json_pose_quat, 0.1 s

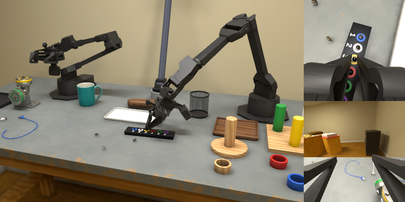R 258 -487 212, 98 14 -12, 14 -99 -2, 66. L 381 59 27, 16 -48 -86, -95 -31 -1, 9. Camera 1332 378 506, -89 -29 -35, -30 95 -1
{"right": {"position": [0.258, -0.487, 0.212], "rotation": [0.053, -0.746, -0.045, -0.663], "gripper": 0.066}, "left": {"position": [0.381, 0.059, 0.027], "rotation": [0.151, 0.780, -0.569, 0.214], "gripper": 0.009}}

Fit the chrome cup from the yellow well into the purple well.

{"right": {"rotation": [0.054, -0.746, -0.044, -0.662]}, "left": {"position": [0.381, 0.059, 0.028], "gripper": 0.007}}
